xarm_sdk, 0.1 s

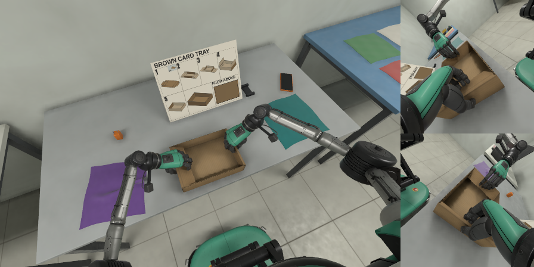R 503 -131 851, 0 -1 -100, -9 100 -1, 4, tips 16 34 125, 22 53 125, 3 52 125, -12 51 122, -27 51 108. L 497 119 847, -1 -17 -99, 4 98 -17, 42, tips 15 -19 124, 21 -75 125, 4 -76 125, -12 -71 121, -27 -75 109. Base. Camera 201 111 1601, 49 -15 -86, -34 -94 -4
right.set_servo_cartesian([502.7, -131.1, 850.8, -179.6, 0.0, -175.0])
right.set_gripper_position(33)
right.move_thumb(15.7, 34.0, 124.7)
right.move_index(22.4, 53.4, 125.3)
right.move_middle(3.4, 52.1, 125.4)
right.move_ring(-12.0, 51.2, 121.7)
right.move_little(-26.9, 51.5, 108.4)
left.set_servo_cartesian([496.5, 118.8, 847.2, -170.2, -0.3, 177.7])
left.set_gripper_position(371)
left.move_thumb(15.0, -18.8, 123.6)
left.move_index(21.1, -75.1, 125.0)
left.move_middle(4.0, -76.5, 124.6)
left.move_ring(-12.2, -71.5, 121.1)
left.move_little(-27.3, -74.5, 109.4)
base.move(0.0, 0.0, 0.0)

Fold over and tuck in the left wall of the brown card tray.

right.set_servo_cartesian([503.0, -130.9, 850.7, -179.6, -0.1, -175.0])
right.set_gripper_position(0)
right.move_thumb(16.6, 62.3, 113.3)
right.move_index(20.0, 38.8, 118.5)
right.move_middle(4.7, 42.9, 120.4)
right.move_ring(-12.1, 47.5, 119.5)
right.move_little(-26.7, 50.9, 108.3)
left.set_servo_cartesian([496.7, 119.8, 840.7, -173.7, -0.4, 177.8])
left.set_gripper_position(221)
left.move_thumb(15.0, -23.9, 123.1)
left.move_index(21.1, -73.6, 125.2)
left.move_middle(4.0, -75.4, 124.6)
left.move_ring(-12.2, -70.9, 121.0)
left.move_little(-27.2, -74.4, 109.4)
base.move(0.0, -0.1, 0.0)
